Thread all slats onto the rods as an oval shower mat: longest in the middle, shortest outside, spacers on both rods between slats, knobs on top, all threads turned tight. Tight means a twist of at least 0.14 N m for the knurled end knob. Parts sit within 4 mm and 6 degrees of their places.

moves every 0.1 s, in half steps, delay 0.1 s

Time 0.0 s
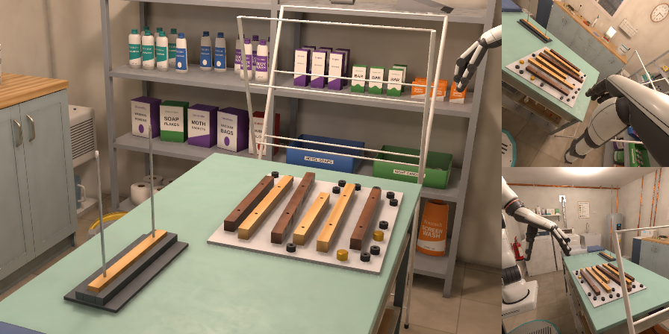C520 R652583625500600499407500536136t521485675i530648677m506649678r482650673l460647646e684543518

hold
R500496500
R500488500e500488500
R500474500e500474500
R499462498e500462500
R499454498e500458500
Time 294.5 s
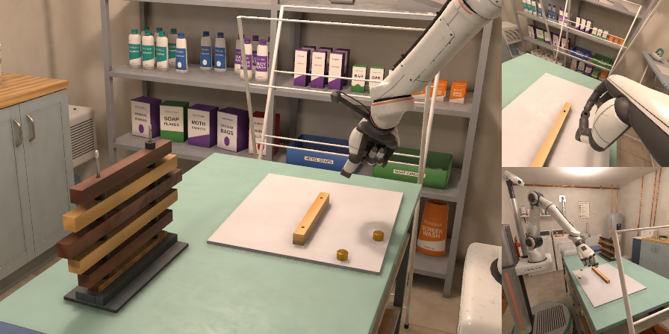C520 R560634605468594513534499594005t525547654i525584656m509564589r486561580l469559573e613504501

R424466430498468501500
R423470433497468502500
R421468432497468502500
R420468435498468501500
R416468436498466501500
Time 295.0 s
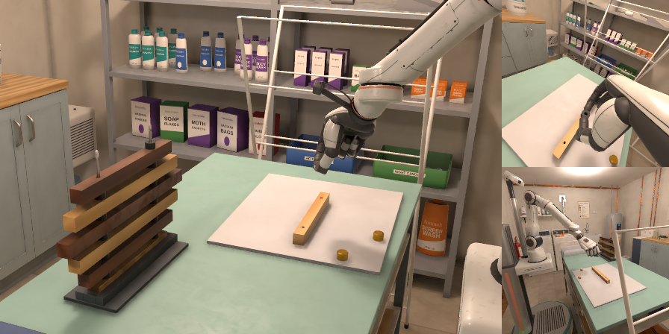C520 R539624586466594503506499600005t525547654i525584656m509564589r486561580l469559573e617501491

R413470438497466502500
R412470441497468502500
R411470442498468501500
R409470444498468501500
R406470446498468501500
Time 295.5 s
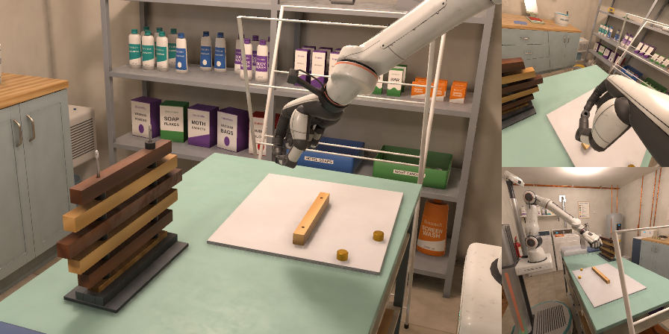C520 R515615570467594493477499597005t525547654i525584656m509564589r486561580l469559573e617501489

R404470447498468501500
R407472448498468501500
R407470448497468502500
R406468449498468504500
R408470449500470503500
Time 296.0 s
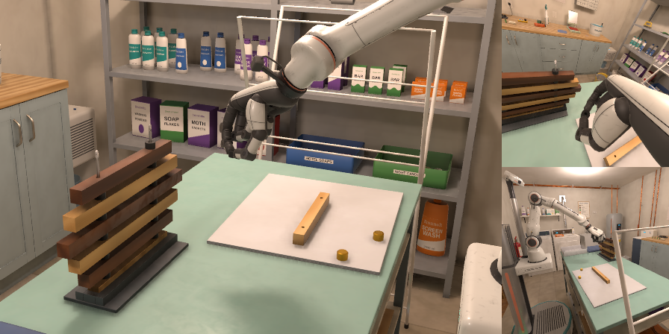C520 R489607555472594483449500586005t525547654i525584656m509564589r486561580l469559573e608503492

R408470449498470501500
R404468447497468502500
R406468449498468504500
R407468448498470504500
R407468448498470504500
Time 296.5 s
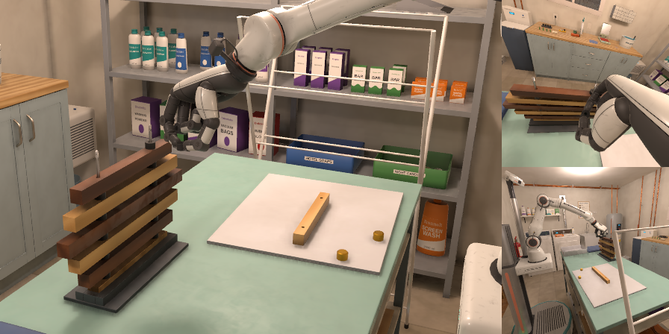C520 R464599541478594475426501568005t525547654i525584656m509564589r486561580l469559573e594507496

R406468449498470504500
R407468450498470504500
R415472452500472503500
R434478463498478504500
R452484474498484504500
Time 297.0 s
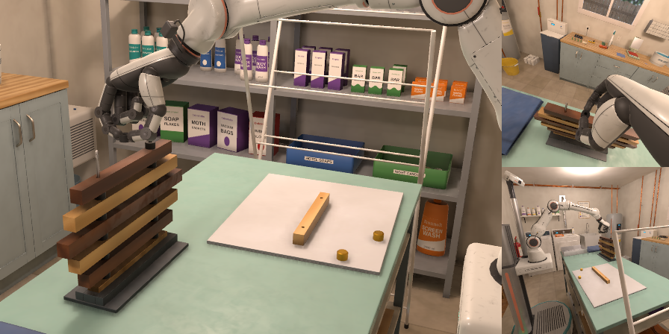C520 R439591527486594470410501545005t525547654i525584656m509564589r486561580l469559573e576518500

R477490487
hold
Rt499506498r499501499
R502500503498500501500t499503499i501496498l500500499
R501500502i501496499m500499501r500500501l501500500
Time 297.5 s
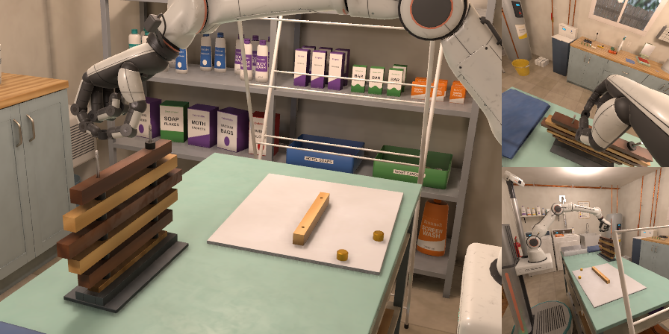C520 R432589523487594469408500538005t525547654i525584656m509564589r486561580l469559573e571522501

Rt500503499m500499502l501499501
Rm500499503r500499502l501499502
hold
R504498502
hold
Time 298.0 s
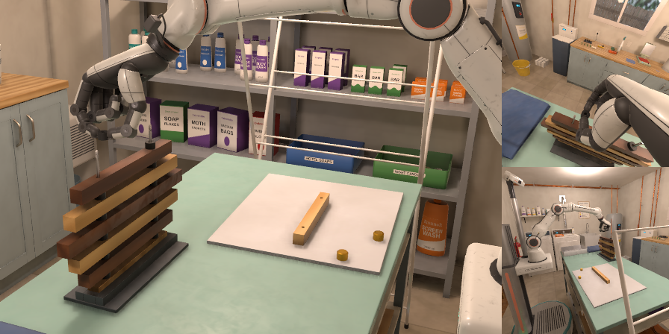C520 R432589524487594468407500538005t524547654i526584657m509563592r486560582l469558574e570523501

R504496502
hold
hold
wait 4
R496504485
R490508470
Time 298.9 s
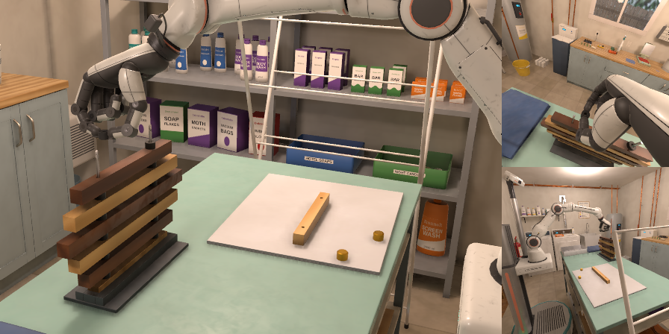C520 R432589524487594468407500538005t524547654i526584657m509563592r486560582l469558574e571523501

R490514467t501504499
R494516479t501503499
R498518491r500500501l501500501
R500514497
R503508500
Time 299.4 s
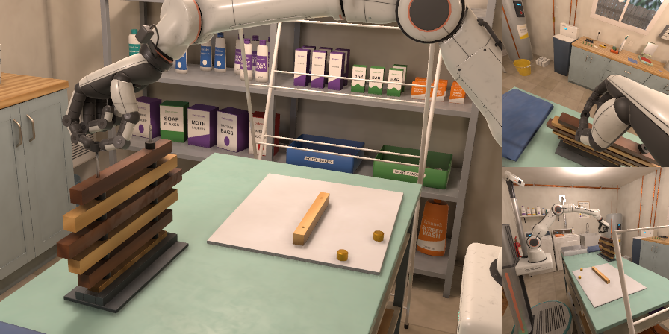C520 R430593518487594468407500538005t525546655i526584657m509563592r486560582l469558574e569523499

hold
hold
R503496500
R503500500
R503512500
R503526500
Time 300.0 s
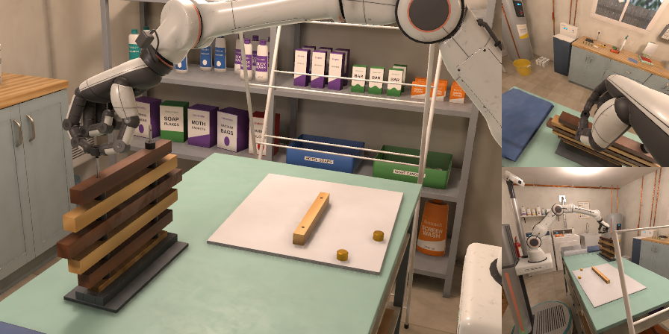C520 R430595518487594468407500538005t525546655i526584657m509563592r486560583l469558575e569523499

R503538500
R503542500
R503536500
R503526500
R503510500
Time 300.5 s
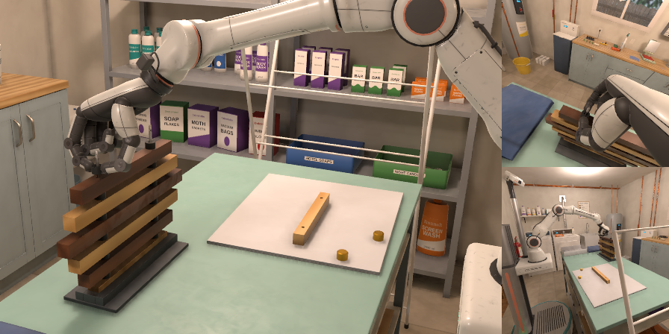C520 R430605518487594468407500538005t525546655i526584657m509563592r486560583l469558575e567525500

hold
hold
Rt500502499i500498499
Rt499500500i500499500
Rt500499500i500501500
Rt500498500i500502500
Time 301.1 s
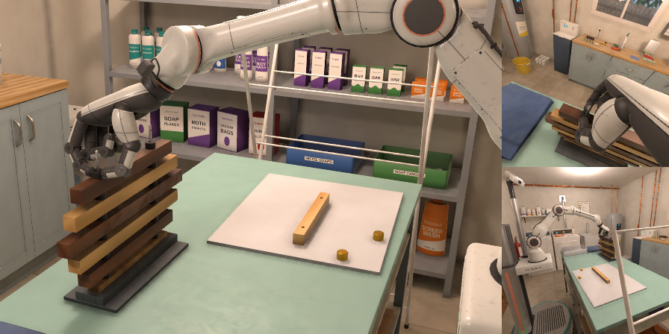C520 R430606518487594468407500538006t525546654i526584657m509563592r486560583l469558575e567525500

Rt500498500i500503500
R504496502t500497500i500503500
R509482516t499493500i498510500m500499505r500498504l500498503
R517464532t499495500i498510500m500499508r500497505l500498506
R538450536i499505500m500500509r500499503
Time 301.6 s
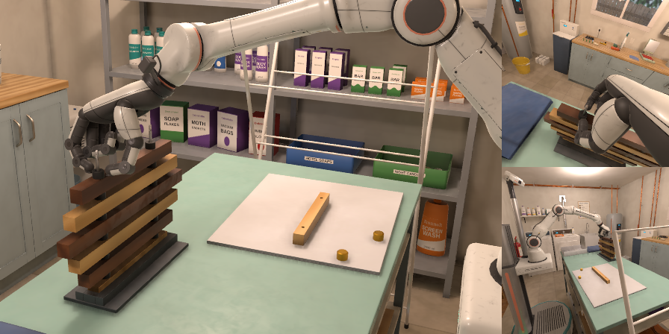C520 R431604520487594468407500538016t525540654i525592656m509562595r486559585l469557577e568525500

R556448530m499500507r500500503l501499505
R554458509m499500505r500500503
R545474493
R526488491r500500503l501500502
Rr500500503
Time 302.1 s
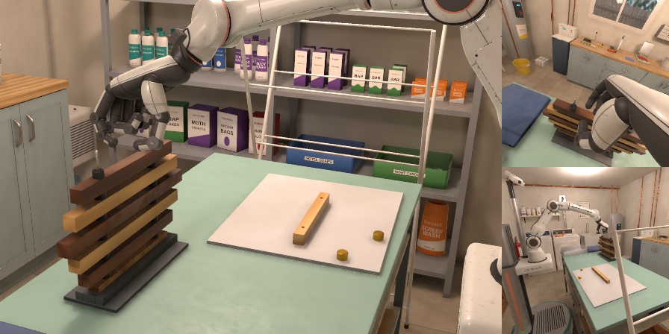C520 R443594523486594468408499538018t524538654i524595657m508562605r486558590l470555583e578516499

Ri500499500r500500503
Rr500499502
hold
Rt500497505i500504506m500500506
Rt500483518i497522519m499502528
Rt501463522i504540521m498531559
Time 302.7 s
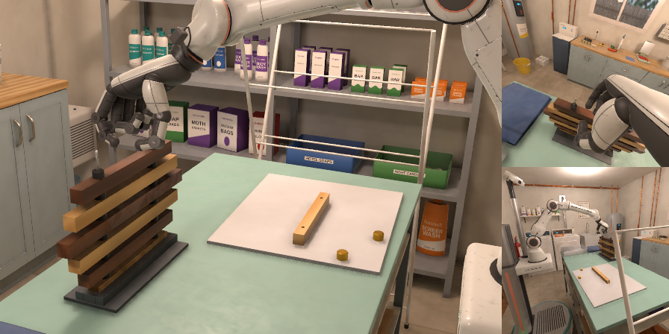C520 R443594523487594468407500538020t524538656i524596659m508562606r486557594l470555585e579516499

Rt501456514i507539511m498577562
Rt498466502i506525501m499573538
Rt497484498i506509499m503545509
Rt497494498i505506499m503520500
hold
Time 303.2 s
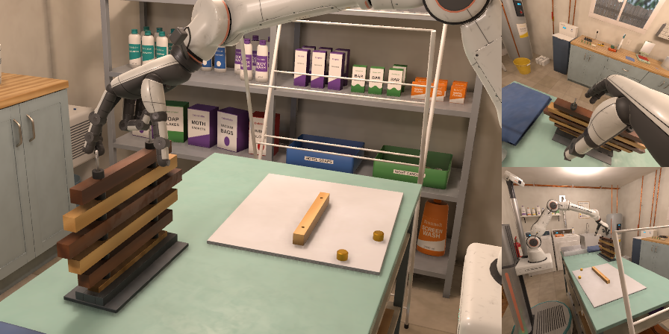C520 R443594523487594468407500538134t523486676i530646678m507638678r486557594l470555585e579516499

hold
R521498514502500499500t500505501i500496500m500494499
R544500532504500499500t500511501i500490500m500489499
R564504547504500499500t500515501i500490500m500488500
R577510557506498498500t500513500m500488500
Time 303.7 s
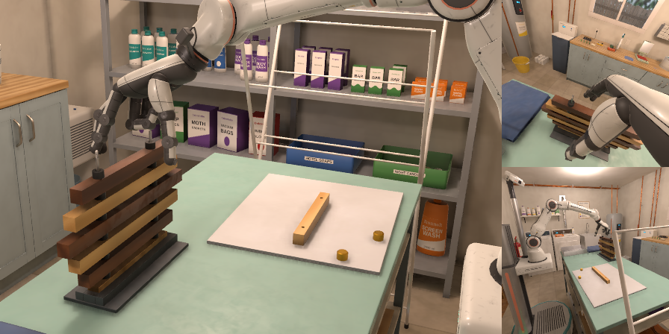C520 R447594526487594470407500538128t521491676i534640680m509642677r486557594l470555585e582514499

R579520560508498497500t500512500i500493499m500487500
R578528559506500495500t500513500i500490500m500488500
R578540559508500494500t500513500i500489500m500488500
R575544559509498496500t500511500i500488500m500488500
R577548557508498497500t500510500i500489500m500488500
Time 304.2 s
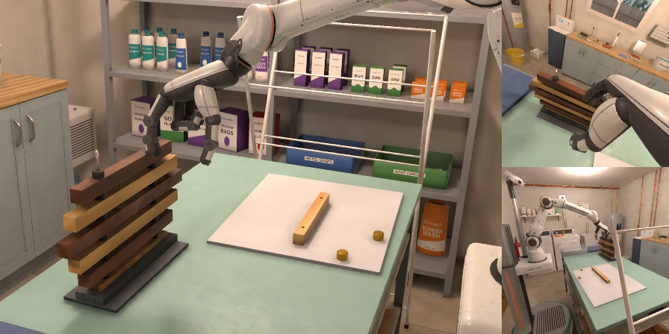C520 R468601543489596476407499537088t521513677i534625678m509622678r486557594l470555585e592509501

R574546554506498495500t500509500i500489500m500488500
R573548555508500494500t500509500i500488500m500488500
R574548557509500496500t500509500i500488500m500488500
R574546554508498497500t500509500i500487500m500489500
R574546554506498495500t500509500i500489500m500495500
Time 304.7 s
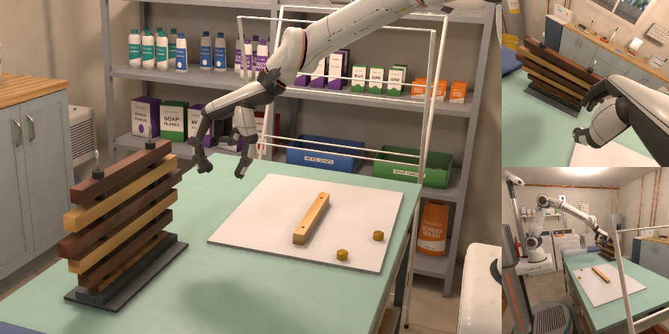C520 R488615558492598482407499536054t521528677i534605678m509601678r486557594l470555585e598508504

R575550556506500495500t500508500i500494500m500496500
R574550554508500497500t500503500i500497500
R573546553509500496500t500499500i500498500m500499500
R574548554509500496500t500504499i500496499m500498499r500500498l500500499
R574548554508500497500t500502500i500500499m500500501r500501500l500501500
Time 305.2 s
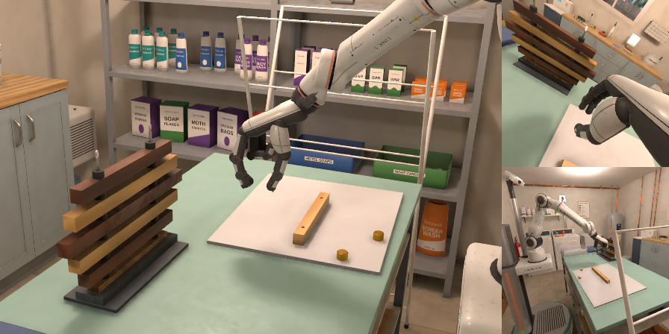C520 R508628574495599489406499535036t521537677i534594678m509594678r486557594l470555585e601509509

R575550556508500497500i500501500m500500501l500500501
R574548554508500497500r500500501l500500501
R573548553508498494500
R571546554508498494500
R565542549508500497500
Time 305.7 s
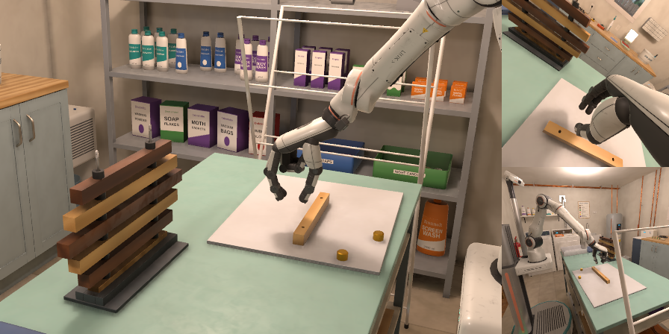C520 R529642589498600495406500534034t521539677i534594678m509594678r486557594l470555585e604512518

R555534539506500498500
R537522525506500498500
R517510512
hold
hold
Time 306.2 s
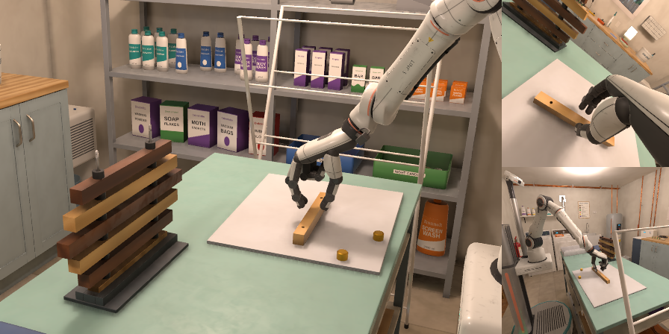C520 R541650599499600500406499534034t521539677i534594678m509594678r486557594l470555585e605515525

hold
R502498499
hold
R500498497
hold
hold
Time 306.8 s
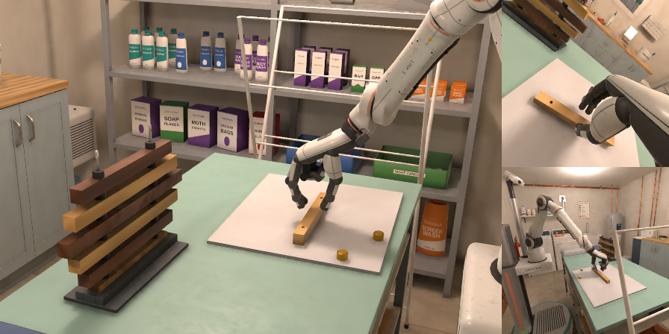C520 R541650599500600500406500534034t521539677i534594678m509594678r486557594l470555585e605515525

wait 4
R500516497
R499534498
R500538500
R502532499
R503518498
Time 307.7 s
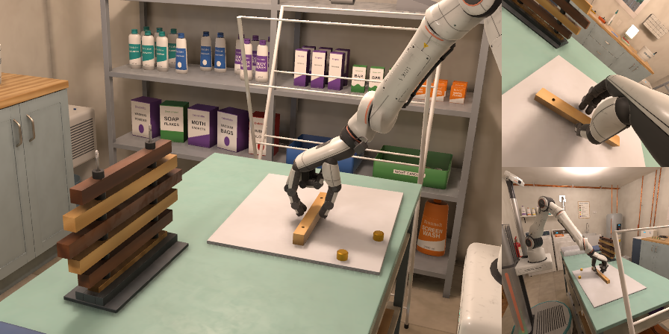C520 R541656599500600500406500534034t521539677i534594678m509594678r486557594l470555585e604517528

hold
hold
hold
Rt500503500i500497500m500496500
Rt500505500i500495500m500494500
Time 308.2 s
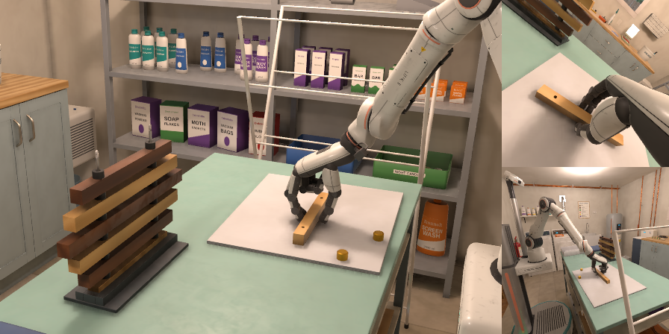C520 R541659599500600500406500534033t521539677i534594678m509594678r486557594l470555585e603518530

Rt500505500i500495500m500494500
Rt500505500i500495500m500494500
Rt500505500i500495500m500499499
Rt500501500i500499500m500498499
Rt501513496i499494498m500492497r500500498l501500498
Rt502525492i498489496m499486495r500500496l501500496
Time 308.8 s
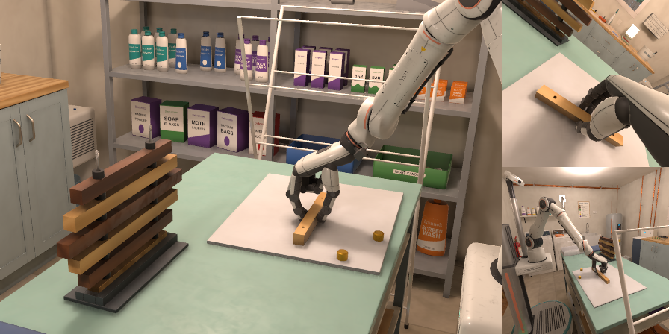C520 R541659599500600500406500534023t522543677i534588679m509588678r486557594l470555585e603518530

Rt503534487i497484494m499483492r500500496
Rr500500496l501501496
Ri498484494m499482492r500500496l501501496
Rt503533488r500500496
Rr500501496l500501497
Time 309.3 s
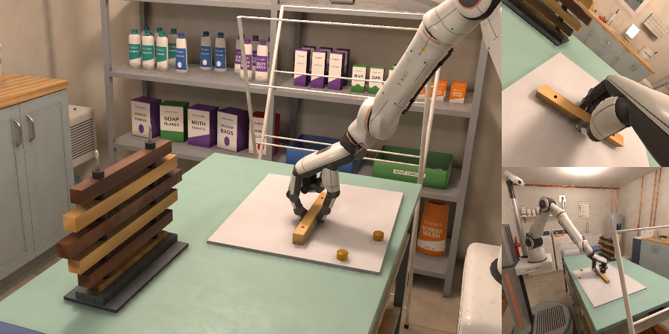C520 R541659599500600500406500534019t522546676i533587678m509587678r486557588l470556579e603518530

R499494498r499501496l500501497
R499472498
R499446498r499501497l500501497
R491426489
R479418476
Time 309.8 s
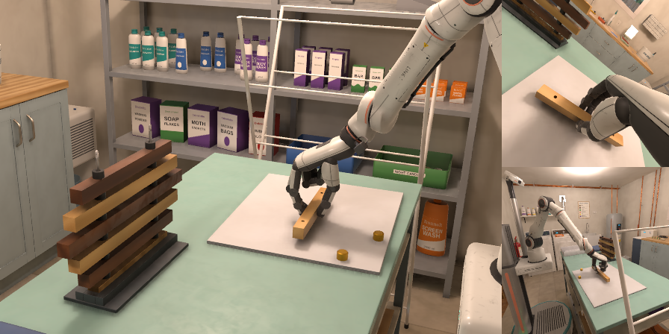C520 R540653599500600500406500534019t522545677i534586678m509586678r486558582l469558575e604516527

R458422459m499483493r500502498l500501499
R443430445
R434436437
R434436437497502500500r500502499
R434436437
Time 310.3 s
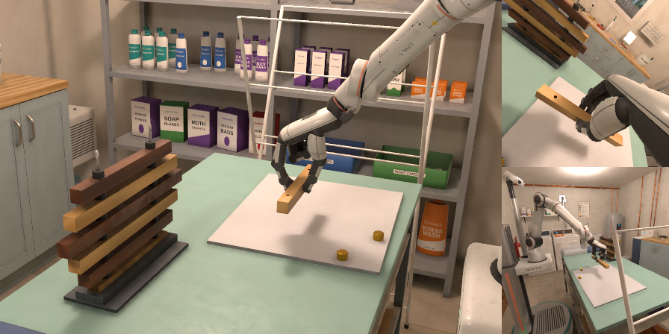C520 R528633588500600501406500534019t522546677i534586678m509587678r486560580l469559573e606508511

R431434437
R432436441
R428436442
R426438446
R422440447
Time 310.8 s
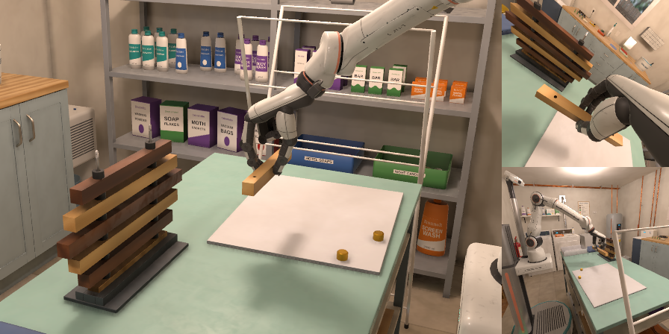C520 R509617572501600500406500535019t522546677i534586678m509587678r486561579l469559573e607504500

R421442452
R418442452500502503500
R417444458
R416446459
R414446463
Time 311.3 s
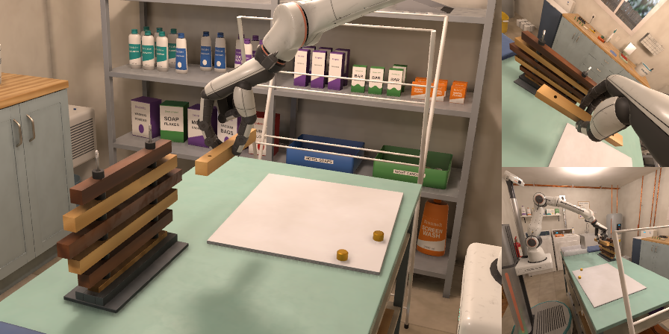C520 R486601559500600500407500536019t522546677i534586678m509587678r486561579l469559573e601505498

R413448466498502501500
R410448465
R412450464
R410448465
R412448467
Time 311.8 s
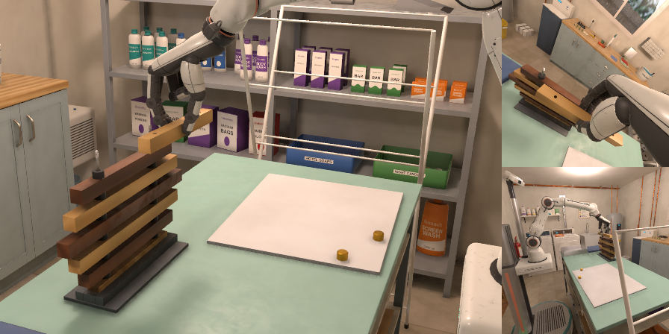C520 R461587549501600499407501537019t522546677i534586678m509587678r486561579l469559573e587511499

R415450467
R420452468
R436460476
R452468484
R477482493
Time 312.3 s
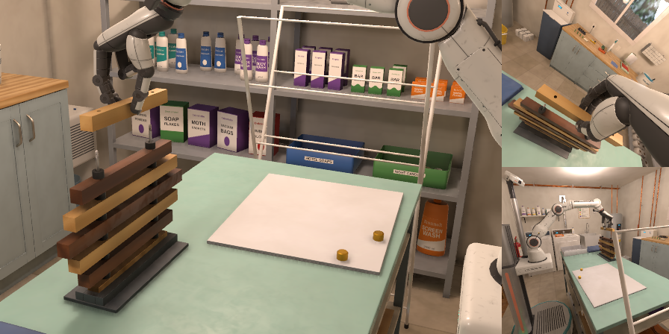C520 R438575541501600500407501538019t522546677i534586678m509587678r486561579l469559573e568525501

R495492496
hold
hold
hold
hold
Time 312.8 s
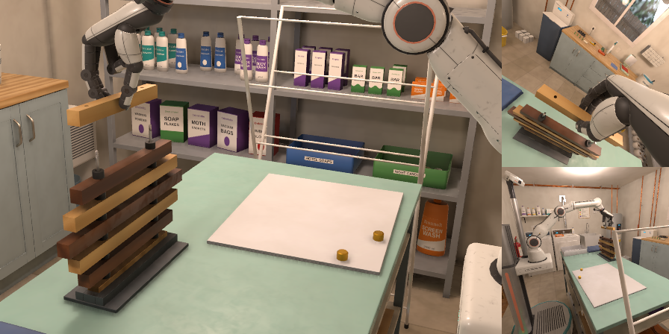C520 R435573540500600500407500537019t522546677i534586678m509587678r486561579l469559573e564528501

R504496502
hold
R504496502
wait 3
R503498500
hold
hold
R509512498501500502500
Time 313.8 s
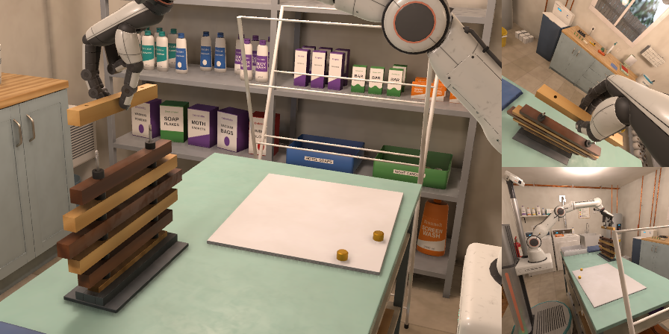C520 R435573540500600500407500537019t522546677i534586678m509587678r486561579l469559573e565528501

R513526497505500504500
R516534495506500505500
R515534493504500505500
R514532495502502503500
R513524497502502503500
